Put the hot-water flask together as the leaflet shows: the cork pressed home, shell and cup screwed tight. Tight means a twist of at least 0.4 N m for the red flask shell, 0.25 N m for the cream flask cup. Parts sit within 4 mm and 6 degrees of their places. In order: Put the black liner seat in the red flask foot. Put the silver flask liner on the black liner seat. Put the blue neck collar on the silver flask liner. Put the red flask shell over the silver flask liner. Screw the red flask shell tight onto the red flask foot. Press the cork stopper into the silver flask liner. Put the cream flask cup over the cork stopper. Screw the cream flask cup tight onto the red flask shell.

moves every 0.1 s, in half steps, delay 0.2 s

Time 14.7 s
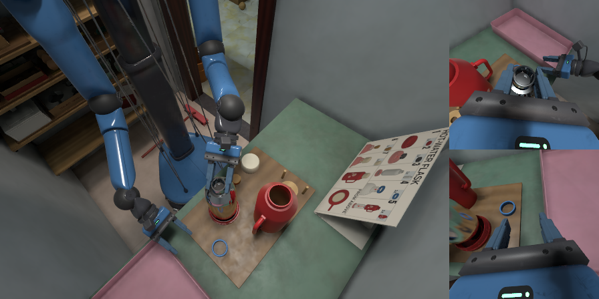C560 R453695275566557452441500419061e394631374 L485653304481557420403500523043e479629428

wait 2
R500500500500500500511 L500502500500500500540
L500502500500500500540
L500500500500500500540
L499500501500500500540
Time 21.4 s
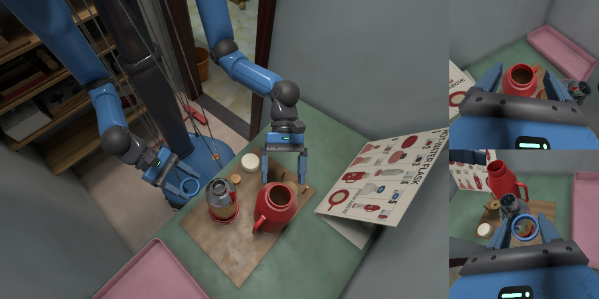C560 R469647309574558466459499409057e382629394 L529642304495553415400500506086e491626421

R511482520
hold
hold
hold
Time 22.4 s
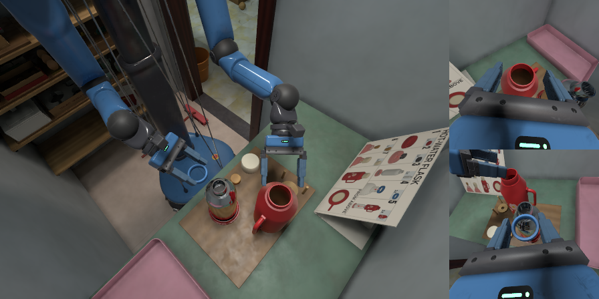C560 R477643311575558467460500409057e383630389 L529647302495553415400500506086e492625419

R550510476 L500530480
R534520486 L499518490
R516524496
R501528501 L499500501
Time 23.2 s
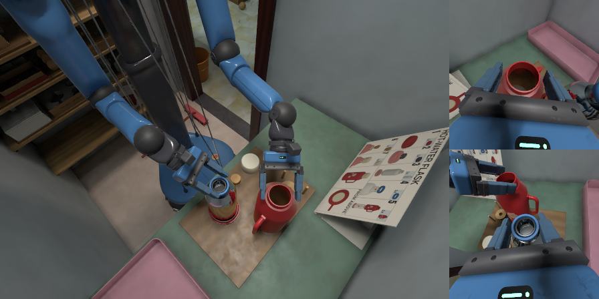C560 R488651306575558467460500408057e389631381 L528655297495553415400500506086e492624416

R500510500
hold
hold
hold
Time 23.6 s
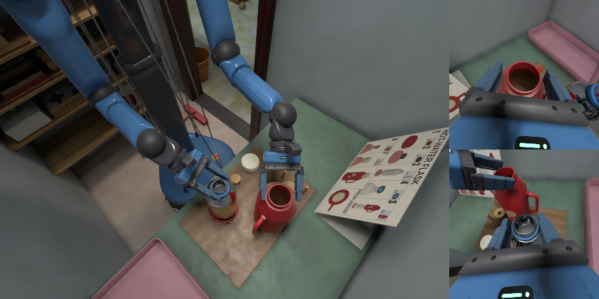C560 R488654306575558467460500408057e389631382 L529655297495553415400500506086e492624416

hold
hold
hold
L500498497
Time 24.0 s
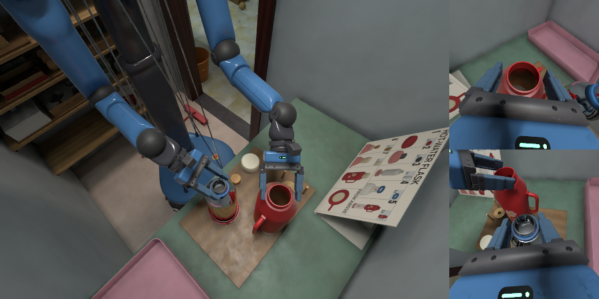C560 R488654306575558467460500408057e389631382 L529655297495553415400500506086e492624416

hold
L500500500
hold
hold
R500502500501500499515 L500500500500500500460
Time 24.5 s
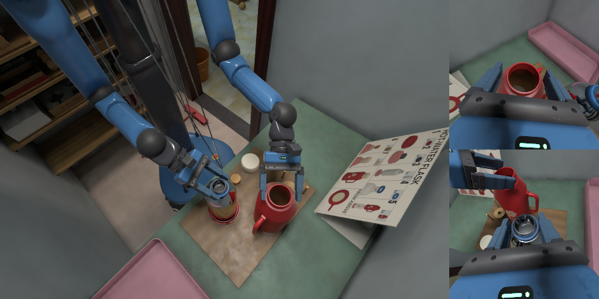C560 R488654306575558467460500408057e389631382 L529655297495553415400500506086e492624416

L500500500500500500460
L500500500500500500460
hold
R500500500 L500500500500500500460
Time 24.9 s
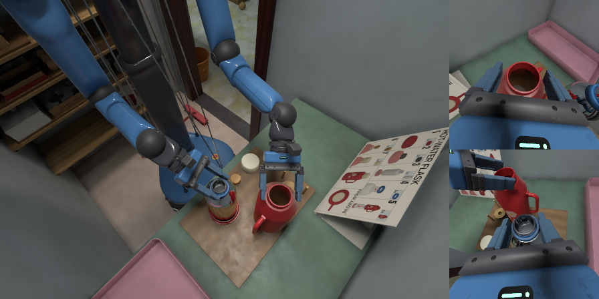C560 R488654306575557467460500409057e389631382 L529655297495553415400500506080e492624416

L500500500500500500490
R494488503500498500500 L499486499500502500490
R484470510 L499462499500502500490
R477458522499494499500 L496438496500504500500
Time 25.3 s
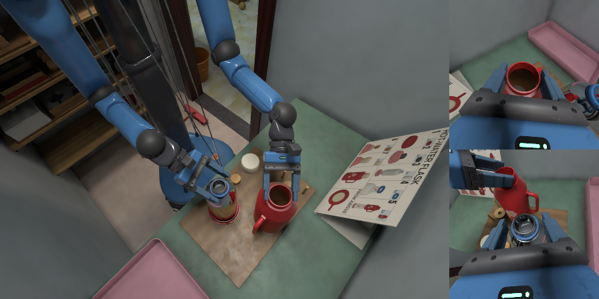C560 R488653306575557468460501408072e389631382 L528654297494553415400500507067e493624416

R474454539499488496500 L486428494499508501500
R478462561500484492500 L479418490497512500500
R488480579500478489500 L473408487499518499500
R498502592500474489500 L472400486499520499500
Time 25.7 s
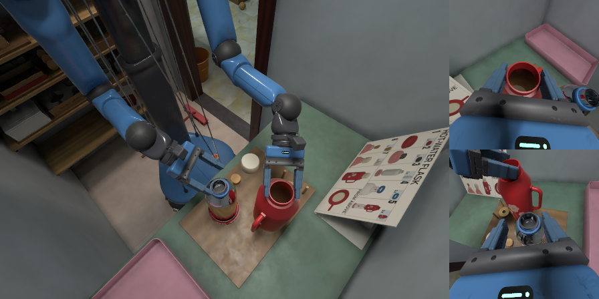C560 R483645312578555472466501406072e384630388 L527642296490553416401499511067e494622413

R506520600500472492500 L469398486497522500500
R510536602500472494500 L468398487499524501500
R513550599500470497500 L468398490499524501500
R510558596501468501500 L466398491497524500500
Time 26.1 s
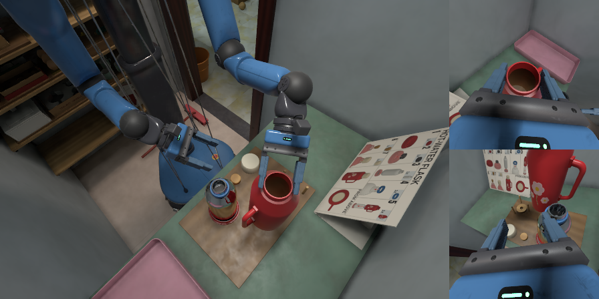C560 R483647333586550488485502401072e374628395 L520620293477553419404500527067e498617405

R507564593500468506500 L465398495497522500500
R503570586500468508500 L462400504499518499500
R499574582498466510500 L459404509500514500500
R494570573496470507500 L455420516499508501500
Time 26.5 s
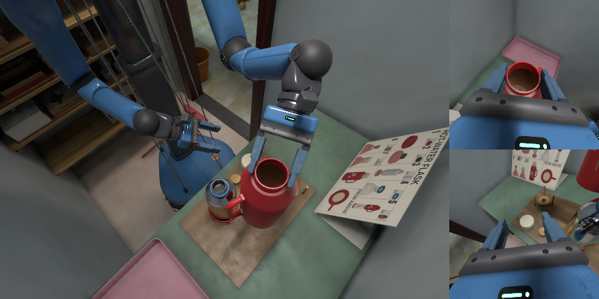C560 R486662356584553511512502401072e369627393 L512595292463553424410500544067e503609395

R489560561494474506500 L450440524497500500500
R488544545496480504500 L443466531497492500500
R491528531499486501500 L435492536499488501500
R493516518 L432508536499490501500
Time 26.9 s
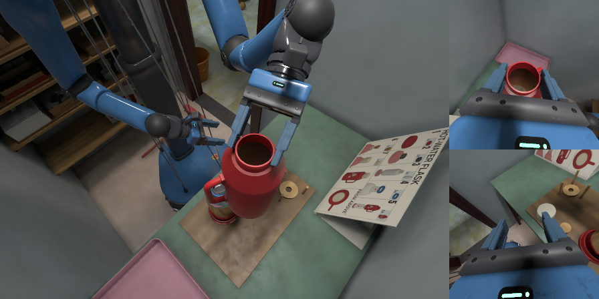C560 R485675369579557524529500404072e368627390 L502582296461553424411500546067e500608392

L436516532500494500500
L450518524
L466512514501502501500
R503500500 L482506507
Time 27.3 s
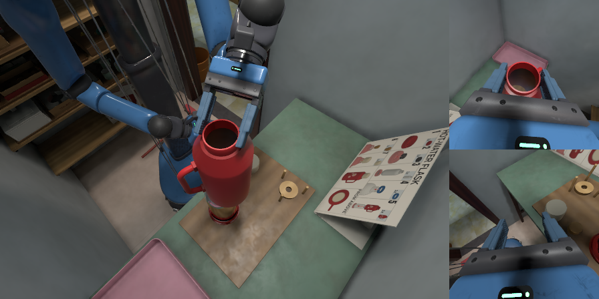C560 R483678372577557527534500406072e367627390 L488584303467553422408501539067e491615398

L493502504
hold
hold
hold
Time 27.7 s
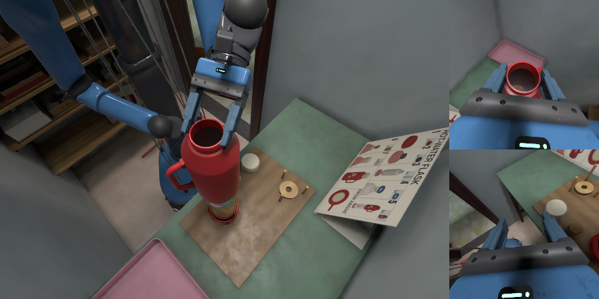C560 R484678372577557527534500406072e367627389 L485586305466553423408500540067e490616399

hold
hold
L500534500497500500500
L500570500
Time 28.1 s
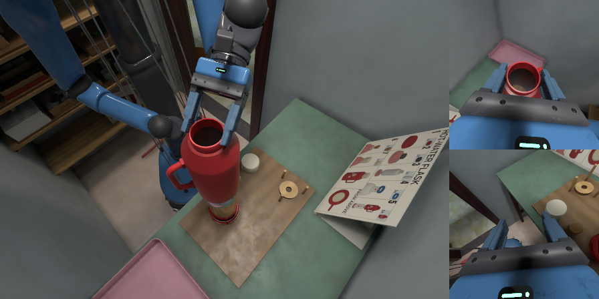C560 R484678372577557527533500406072e367627389 L485586305466553423408500540067e490616399

L500590503
L500596503
L500600503
L499600501
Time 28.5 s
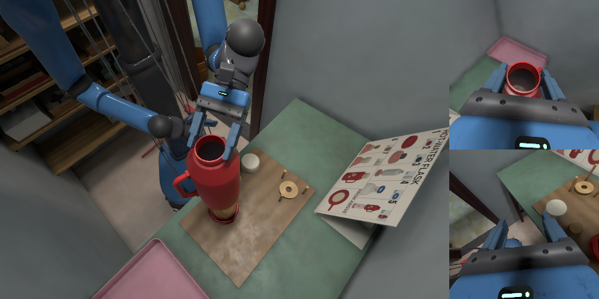C560 R484678372577557527533500406072e367627389 L485605305466552422409500540067e486623411

L500598500
L499598501
L500594503
L500584503
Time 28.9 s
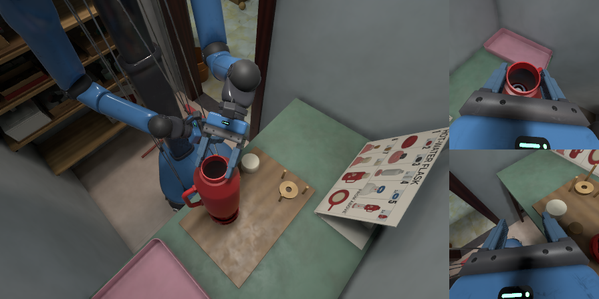C560 R484678372577557527533500406072e367627389 L485630304466552422409500540067e483627421

L500564503
L500548503
L500536500
L500532500
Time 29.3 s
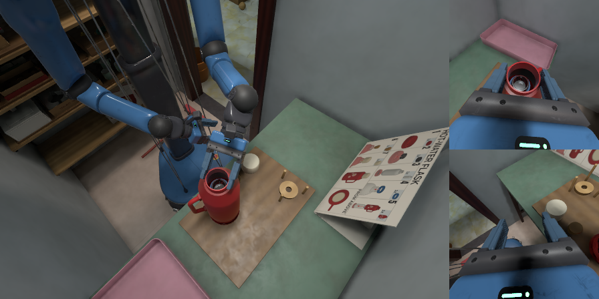C560 R484678372577557527533500406072e367627389 L485644305466552422409500540067e482628425

L500528503
L500524503
L500514500
hold
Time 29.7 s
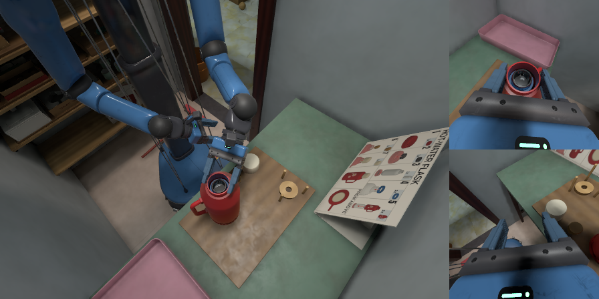C560 R484678372577557527533500406072e367627389 L485650305466552422409500540067e481629426

hold
hold
L501502501500500500519
hold
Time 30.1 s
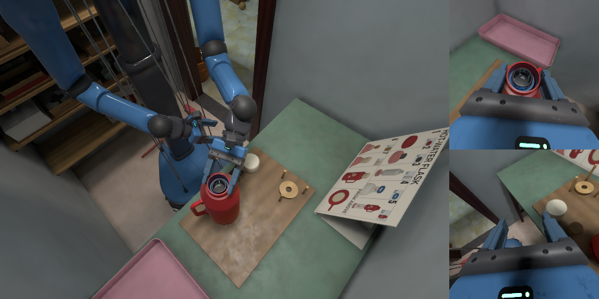C560 R484678372577557527533500406072e367627389 L485650305466552422409500540067e481629426

hold
L500502500
hold
hold
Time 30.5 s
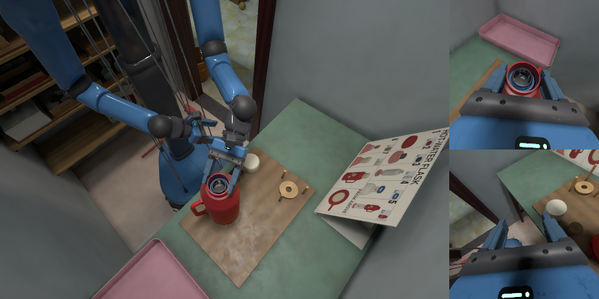C560 R484678372577557527533500406072e367627389 L485651305466552422409500540086e481629427

L499496499503500500500
L497478491511502497500
L493460484521506496500
L492460486530514493500
